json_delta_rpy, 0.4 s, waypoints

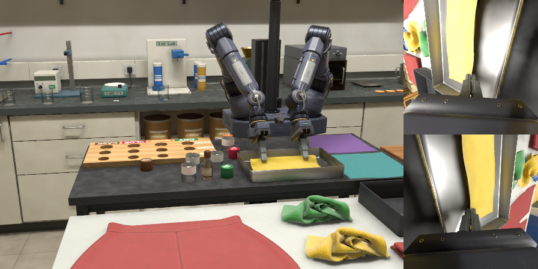R 588 -219 35, 56 0 -83, 83 -1 56, 2. L 588 -61 35, 56 -1 -83, -83 1 -56, 2. Base. Camera 2007 -649 550, -95 14 -28, 14 99 -1

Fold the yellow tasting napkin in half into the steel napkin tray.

{"right": {"position": {"x": -6.8, "y": 0.1, "z": -9.5}, "rotation": {"roll": -0.1, "pitch": -1.2, "yaw": 0.0}, "grip": 0.01}, "left": {"position": {"x": -7.3, "y": 0.5, "z": -10.1}, "rotation": {"roll": -0.2, "pitch": -1.0, "yaw": -0.1}, "grip": 0.01}, "base": {"forward": 0.2, "left": 0.2, "turn_left": 0.0}}
